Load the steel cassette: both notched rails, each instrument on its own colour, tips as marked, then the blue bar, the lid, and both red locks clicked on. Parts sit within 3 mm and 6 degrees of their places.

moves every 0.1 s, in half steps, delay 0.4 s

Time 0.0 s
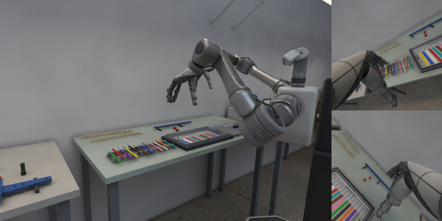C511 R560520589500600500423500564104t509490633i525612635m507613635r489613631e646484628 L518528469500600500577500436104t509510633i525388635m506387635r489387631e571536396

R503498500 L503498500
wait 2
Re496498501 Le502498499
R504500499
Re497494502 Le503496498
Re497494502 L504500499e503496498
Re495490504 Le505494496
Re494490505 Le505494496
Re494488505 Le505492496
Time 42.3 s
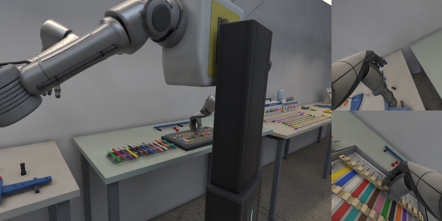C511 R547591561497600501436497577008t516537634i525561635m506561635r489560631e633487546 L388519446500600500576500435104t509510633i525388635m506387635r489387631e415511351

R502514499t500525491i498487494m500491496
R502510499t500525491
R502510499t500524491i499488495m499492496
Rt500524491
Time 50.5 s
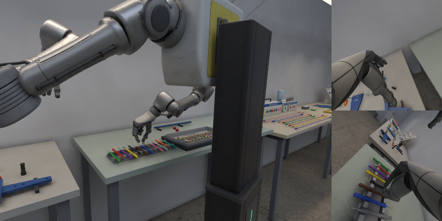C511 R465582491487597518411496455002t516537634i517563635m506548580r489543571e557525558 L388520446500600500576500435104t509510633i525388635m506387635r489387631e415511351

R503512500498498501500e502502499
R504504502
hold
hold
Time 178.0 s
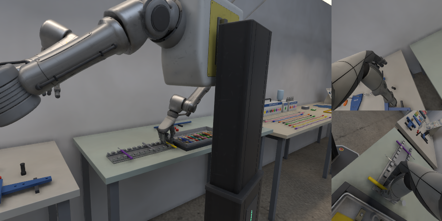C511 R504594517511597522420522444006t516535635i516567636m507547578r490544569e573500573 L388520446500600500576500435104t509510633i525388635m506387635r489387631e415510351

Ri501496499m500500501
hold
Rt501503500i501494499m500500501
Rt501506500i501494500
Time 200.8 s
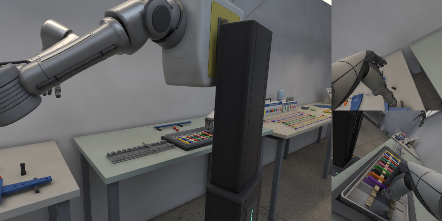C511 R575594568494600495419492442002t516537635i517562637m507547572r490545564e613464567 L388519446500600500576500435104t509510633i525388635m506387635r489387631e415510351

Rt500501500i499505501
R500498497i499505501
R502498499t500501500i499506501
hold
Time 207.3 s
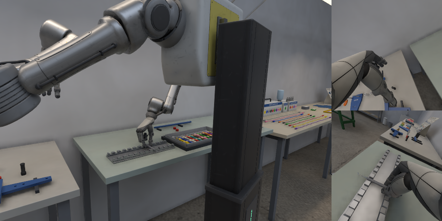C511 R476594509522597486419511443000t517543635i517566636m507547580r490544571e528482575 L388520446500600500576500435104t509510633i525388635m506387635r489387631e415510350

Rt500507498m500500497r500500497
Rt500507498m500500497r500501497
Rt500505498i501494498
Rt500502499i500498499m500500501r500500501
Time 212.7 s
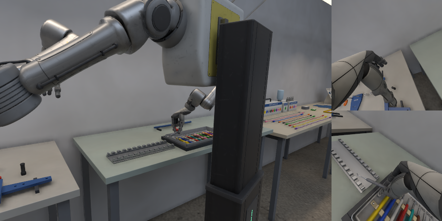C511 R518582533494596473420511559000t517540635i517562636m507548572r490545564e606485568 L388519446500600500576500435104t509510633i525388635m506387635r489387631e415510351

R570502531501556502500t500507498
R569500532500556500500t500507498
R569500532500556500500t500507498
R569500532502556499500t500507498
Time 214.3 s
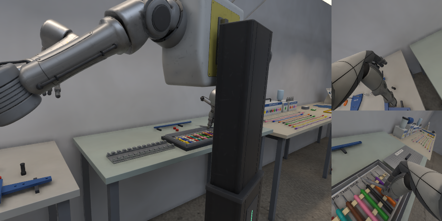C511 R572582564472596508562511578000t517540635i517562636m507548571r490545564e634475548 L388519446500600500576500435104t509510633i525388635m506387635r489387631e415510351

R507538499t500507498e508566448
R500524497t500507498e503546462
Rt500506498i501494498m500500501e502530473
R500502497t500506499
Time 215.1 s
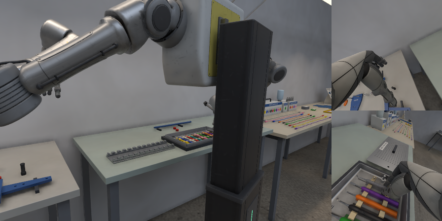C511 R582591570476596516582511557000t517540635i517562636m507548572r490545564e644494527 L388520446500600500576500435104t509510633i525388635m506387635r489387631e415510351

Rt500506498
R499498498t500506498
R498498497t500506498
Rt500506499
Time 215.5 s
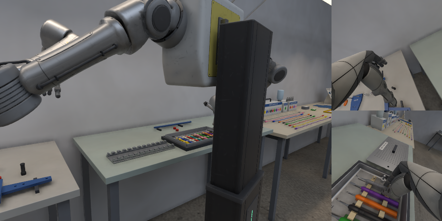C511 R582591570476596516582511557000t517540635i517562636m507548573r490545565e644495526 L388519446500600500576500435104t509510633i525388635m506387635r489387631e415510351

Rt500506499
Rt500506498
Rt500507498
R502502499t500506498
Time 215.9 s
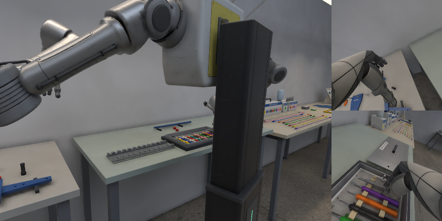C511 R582591569476596516582511557000t517540635i517562636m507548573r490545565e644495526 L388519446500600500576500435104t509510633i525388635m506387635r489387631e415510351

R503506500503502500500t500506498e500516484
R504510502504504502500t500506498e500526474
R504512502t500506498e500526474
R502510499t500503499i501497499e499520483
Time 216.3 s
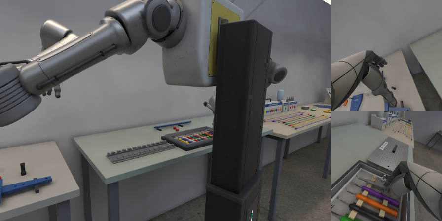C511 R582591569476596516582511557000t517540635i517562636m507548573r490545565e644495526 L388519446500600500576500435104t509510633i525388635m506387635r489387631e415510351

Rt500500501i500500501e498512491
Rt500499500i500501500
hold
Rt500499499i500501499
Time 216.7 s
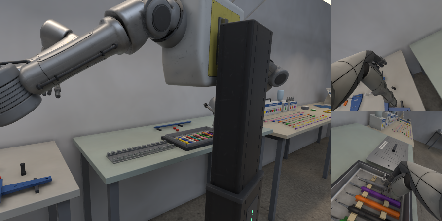C511 R582594570476595518583511555000t517540635i517562636m507548573r490545565e644499522 L388519446500600500576500435104t509510633i525388635m506387635r489387631e415510351

Rt500498500
Rt499495500i499504500
Ri499503500
Rt499495500
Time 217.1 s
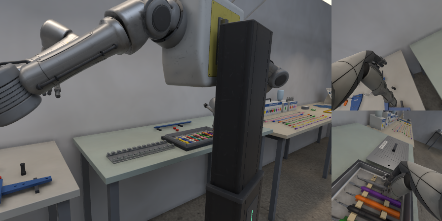C511 R582594570476595518583511555001t517539635i517564636m507548573r490545565e644500521 L388519446500600500576500435104t509510633i525388635m506387635r489387631e415510351

Rt499495501
Rt499494501
hold
Rt499494501
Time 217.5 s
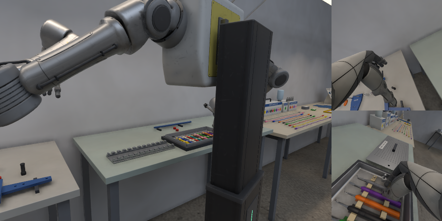C511 R582594570476595518583511555004t516537634i516567636m507548573r490545565e644500521 L388519446500600500576500435104t509510633i525388635m506387635r489387631e415510351

hold
Rt499493502
hold
Rt499493502
Rt499492502
hold
R498492497
R498482497e504498492
R498464497t499492501e510500477
R500444497e514500463
R500440497t500501499i500499500m500500502r500499502e514500463
R503454498t501506499m500499504r500499504e511502471
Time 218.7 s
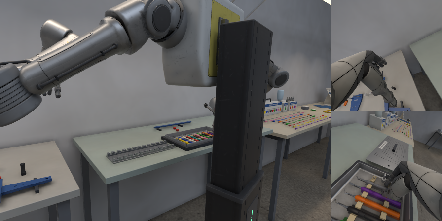C511 R582593570476595518583511555005t516536635i516567636m507548573r490545565e644500521 L388519446500600500576500435104t509510633i525388635m506387635r489387631e415510351

R503472498t501506499m500498504r500499504e505502483
Rm499499504r500500504e504500492
Rr500500502
Rt500501500m500501502
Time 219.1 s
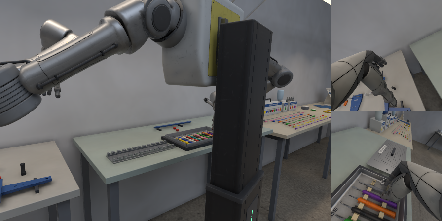C511 R582584570475595518582511555012t515529636i517567636m507548574r490545566e647499515 L388519446500600500576500435104t509510633i525388635m506387635r489387631e415510351

Rr500500501
Rt500499500i500502500
Rt498490502i499513502
Rt496474502i499530502
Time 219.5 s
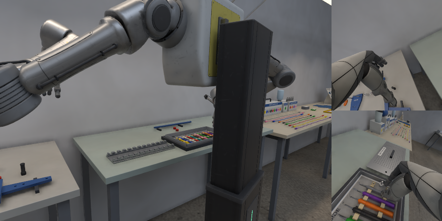C511 R582580570476595518582511555005t516535635i517566636m507546579r490544571e648499513 L388520446500600500576500435104t509510633i525388635m506387635r489387631e415510351

Rt494462499i499539499
Rt495466496i501532496
hold
hold
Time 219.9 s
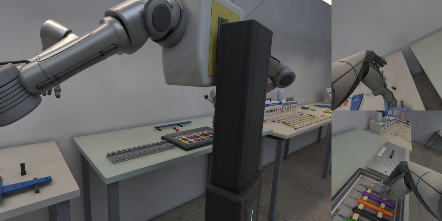C511 R582580570475595518583511555015t515529636i516574637m507547580r490544571e648499513 L388519446500600500576500435104t509510633i525388635m506387635r489387631e415510351

hold
hold
R494490505499496498500t501507501i500497501e498502504
R486482514499490498500t502510501i500493501e495506504
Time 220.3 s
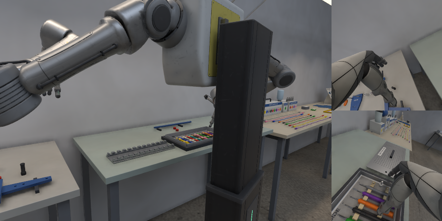C511 R582580570475595518583511555072t509492633i517612634m507547580r490544571e648499513 L388519446500600500576500435104t509510633i525388635m506387635r489387631e415510351

R471484528498478497500t502512501i500490501e490510516
R458492541498470494500t502511500i500490500e483506539
R449496548498464494500t502510497i499490500e476496560
R446498551498462494500t502510493i499490497e475488565
R447498549498462494500t503510490i500490493e474486564
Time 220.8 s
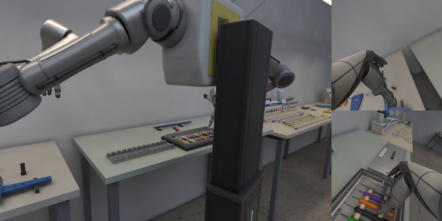C511 R580579571476596517581511558065t510497634i517609635m507547580r490544571e647500514 L388519446500600500576500435104t509510633i525388635m506387635r489387631e415510351

R447496549498462494500t502510491i500490490e473486562
R449496548498462494500t502510495i500491491e470486559
R447496549499462493500t502508498i501491495e468490556
R446496548499462493500i501491498e467490554
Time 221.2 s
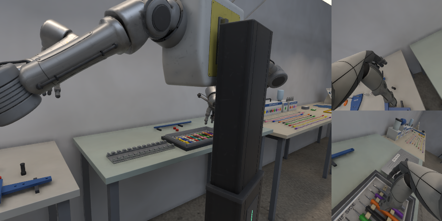C511 R570578580477597509565509575044t512511631i516594635m507547580r490544571e643500524 L388520446500600500576500435104t509510633i525388635m506387635r489387631e415510351

R446498548501462494500i501495500e467488552
R447498549501462494500t500502500i500495500e464490548
R447496549501462494500t500503500i500497500
R446496548501462494500t499498500i500495499
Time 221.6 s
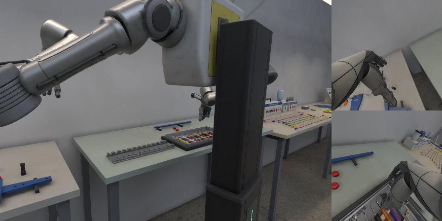C511 R559578590481598502543507590025t515523622i516581624m507547580r490544571e636497536 L388519446500600500576500435104t509510633i525388635m506387635r489387631e415510351

R445496546502462493500t500500499i501495499m500500497r500500497
R445496546503462495500t500500501i500501500m500500501r500499500
R446498545503462495500t500504500i500499500m499500500r500500499
R448498546503462495500t500500501i500502501m499500502r500500501
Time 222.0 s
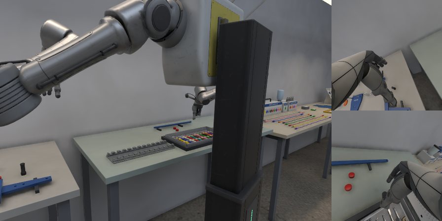C511 R548578601486599497517505598018t516527622i517574624m507547580r490544571e629495546 L388519446500600500576500435104t509510633i525388635m506387635r489387631e415510351

R446496548505462493500t500501500m500500501e454496539
R445496546506464495500t500501500r500500501e453496537
R445496546505464496500
R446500545505462496500
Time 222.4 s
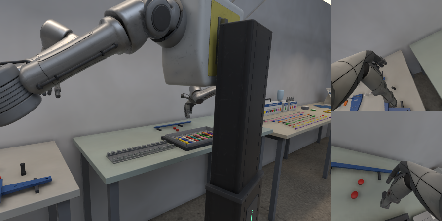C511 R537578611492600495490504599016t516527622i518572623m507547579r490543571e620495554 L388519446500600500576500435104t509510633i525388635m506387635r489387631e415510351

R449504545505464496500
R460524534506472498500
R473542521504482499500
R488546507503490500500
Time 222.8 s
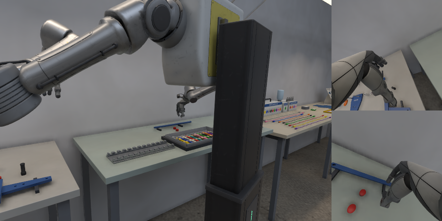C511 R525578621497600497464502593016t516528622i518573624m507547580r490544571e611494562 L388519446500600500576500435104t509510633i525388635m506387635r489387631e415510351

R498534501
R503520498
R502508496
R500502497
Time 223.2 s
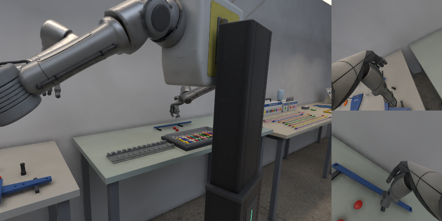C511 R516583628500600500445500584015t516528622i518573624m507547580r490544571e601498566 L388520446500600500576500435104t509510633i525388635m506387635r489387631e415510351

hold
hold
hold
hold
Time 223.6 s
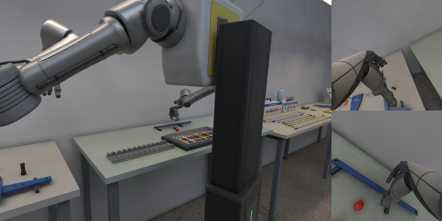C511 R516588629500600500444500583015t516528622i518573624m507547580r490544571e599502565 L388519446500600500576500435104t509510633i525388635m506387635r489387631e415510350

hold
hold
R503496498
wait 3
R500508497
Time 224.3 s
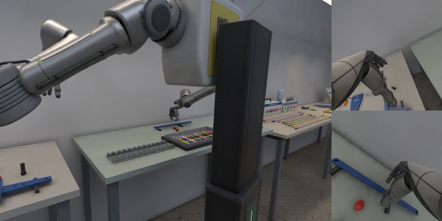C511 R516588629500600500444500583015t516528622i518573624m507547580r490544571e599502564 L388519446500600500576500435104t509510633i525388635m506387635r489387631e415510351

R500518497499500498500
R500528497
R499530498
R499530498
R500522497
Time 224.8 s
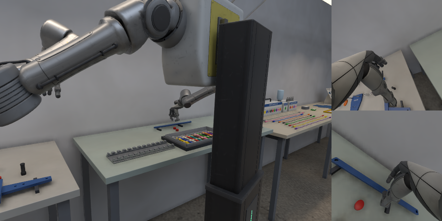C511 R516590629500600500444500583015t516528622i518573624m507547580r490544571e599502564 L388519446500600500576500435104t509510633i525388635m506387635r489387631e415510351

R500512497
hold
hold
Rt501502500i500498500
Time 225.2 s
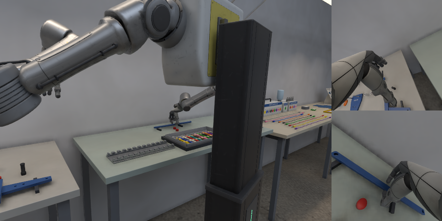C511 R516596629500600499444501583015t516528622i518573624m507547580r490544571e597506563 L388519446500600500576500435104t509510633i525388635m506387635r489387631e415510351

R500498497t501505500i500495500
Rt501505500i500495500
Rt501505500i501495500
Rt501505500i501495500
Rt501505500i501494500
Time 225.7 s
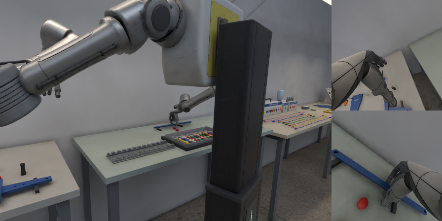C511 R516597629500600500444500583014t516529622i518572624m507547580r490544571e596508563 L388519446500600500576500435104t509510633i525388635m506387635r489387631e415510350

Rt500501499i500498499
Rt500504498i500496497m500500499r500500499
Rt501507497i501493496m500500496r500500497
Rt500508497i501492496
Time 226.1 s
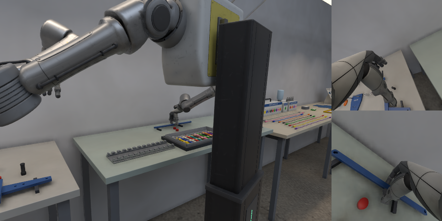C511 R516597629500600500444500583006t517535623i519566624m507547580r490544571e596508563 L388519446500600500576500435104t509510633i525388635m506387635r489387631e415510350

Rt500508498i501493497m500500496r500500497
Rt500508498m500500497r500500497
Rt500507498m500500497r500500497
Rt500507498m500500497r500500497
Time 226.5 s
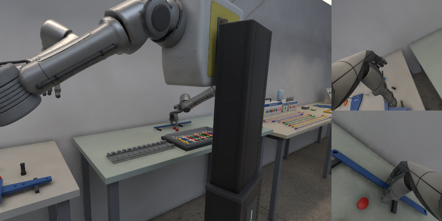C511 R516597629500600500444501583005t517536622i519565623m507547578r490544569e596508563 L388519446500600500576500435104t509510633i525388635m506387635r489387631e415510350

hold
Rt500507498m500500497r500501497
hold
R500492497t500507498m500500497r500501498
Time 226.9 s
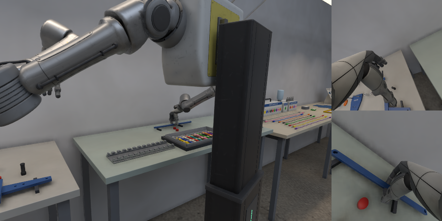C511 R516597629500600500444500583004t517536622i518565623m507547574r490544566e596508563 L388519446500600500576500435104t509510633i525388635m506387635r489387631e415510350

R500484497t500507498m500501498r499501498
R502468499
R502446499
R500438497t500507498m500501499r500501499e515458516
R500444497t500508498i501492497e512458516
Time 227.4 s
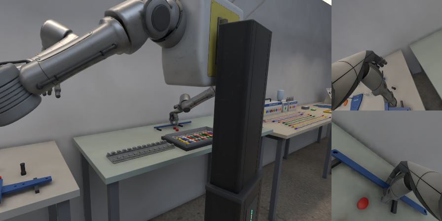C511 R516597629500600500444500583004t517536622i518565623m507547570r490545562e596508563 L388519446500600500576500435104t509510633i525388635m506387635r489387631e415510350

R502462499t500508497e506472511
R500478497t500508497e501486507
R500490497t500508497e498494504
Rt500508497
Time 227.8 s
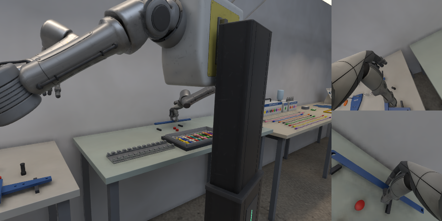C511 R516588629500600500444500583004t517536622i519565623m507548568r489546560e599502565 L388519446500600500576500435104t509510633i525388635m506387635r489387631e415510350

Rt500508497
Rt500508497
Rt500508497
R503500495t500508497
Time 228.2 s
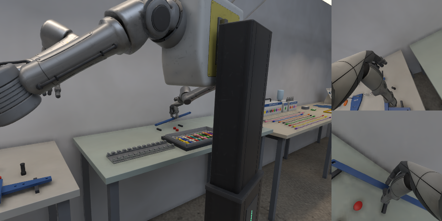C511 R516583629500600500444500583005t517536623i519564623m507549568r489546560e601498566 L388520446500600500576500435104t509510633i525388635m506387635r489387631e415510351

R509506485t500508497
R514514479t500508497
R515522478t500508497i501494497
R511526481t500508497
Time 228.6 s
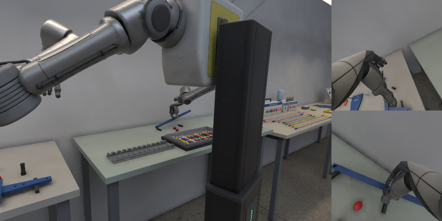C511 R516583629500600500444501583004t517536623i519564623m507549568r489546560e601497566 L388519446500600500576500435104t509510633i525388635m506387635r489387631e415510351

R506530488t500508497
R502528496t500508497
R500526497t500508497
R502520499t500508497
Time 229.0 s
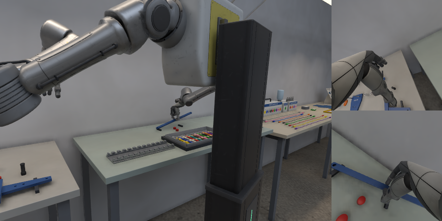C511 R518586626500600500444500583004t517536623i519564623m507549568r489546560e603499564 L388519446500600500576500435104t509510633i525388635m506387635r489387631e415510351

R500516497t500508497
R500510497t500504499i501497499
Rt500499500i500499500
Ri500501500
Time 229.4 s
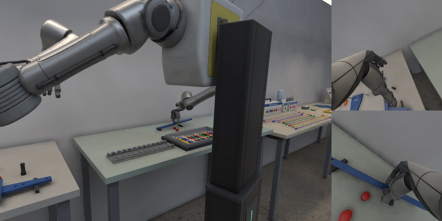C511 R519593624500600500444501583004t517536623i519564623m507549568r489546560e602504562 L388519446500600500576500435104t509510633i525388635m506387635r489387631e415510351

hold
R502500499t500498500i500502500
Rt500498500
Rt499494500i499505500m500500501r500500501
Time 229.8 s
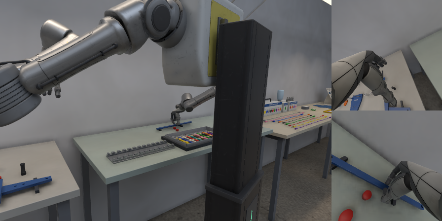C511 R519595624500600500444500583004t517537622i519565624m507549568r489546560e601506561 L388519446500600500576500435104t509510633i525388635m506387635r489387631e415510351

Rt499494500i499506500m500499505r500498505
Rm500499506r501497507
Rm500500506r501497507
Ri500501500m500500506r500499506
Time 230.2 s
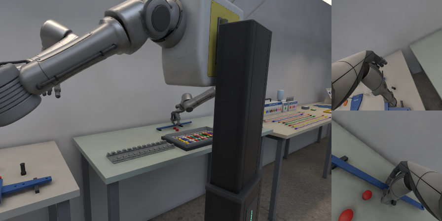C511 R519596624500600500444501583007t517534622i519566624m507549568r489546560e601506561 L388520446500600500576500435104t509510633i525388635m506387635r489387631e415510351

Rm500499506
hold
Rr500500501
hold
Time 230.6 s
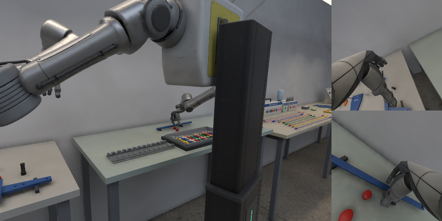C511 R519596624500600500444500583015t516529622i518572624m507548574r490543567e601506561 L388519446500600500576500435104t509510633i525388635m506387635r489387631e415510351

hold
R500498497500494500500
R500500497501488502500
R500504497501488502500
R502508496500490500500
R500506497500492500500
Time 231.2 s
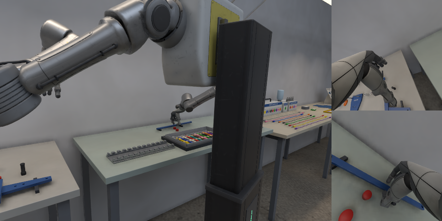C511 R519596624500600500444500583015t516528622i518573624m507547580r489543571e601506561 L388519446500600500576500435104t509510633i525388635m506387635r489387631e415510351

hold
hold
Rt500502500i500498500
Rt501505500i501495500
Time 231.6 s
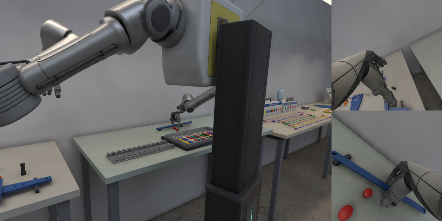C511 R519597624500600500438500578015t516528622i518573624m507547580r489543571e601505562 L388519446500600500576500435104t509510633i525388635m506387635r489387631e415510351

Rt501505500
Rt501505500i501495500
Rt501505500i500495500
Rt501505500i500495500
Rt500501499i500499499
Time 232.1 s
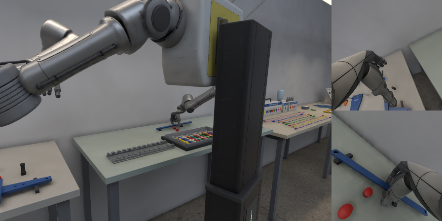C511 R519597624500600500436500577012t516530622i518571624m507547580r489543571e601505562 L388519446500600500576500435104t509510633i525388635m506387635r489387631e415510351

Rt500504499i500496498m500500499r500501499
Rt500507497i501493496m500500497r500500497
Rt500508498m500500496r500500497
Rt500508497i501492497r500500497
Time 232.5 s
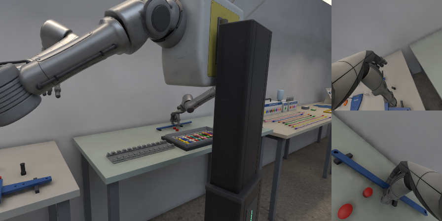C511 R519597624500600500437500577006t517535622i518566624m507547579r489543571e601505562 L388519446500600500576500435104t509510633i525388635m506387635r489387631e415510351

Rt500508498m500500497r500500497
Rt500508497m500500497r500500497
Rt500508498m500500497r500501497
Rt500508498m500500497r500501497
R502496499t500508498m500500497r500501497
R502490499t500508498m500500497r500501497
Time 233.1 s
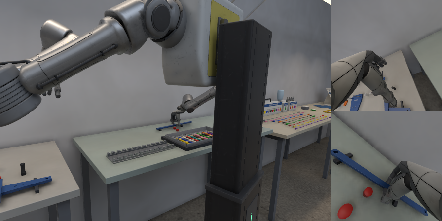C511 R519597624500600500437500577004t517536622i518565623m507547575r489544567e601505562 L388519446500600500576500435104t509510633i525388635m506387635r489387631e415510351

R500478497t500508497m500501497
R500456497t500508497r500501499
R500438497t500508497r500501499
R502436499t500507498m500501499
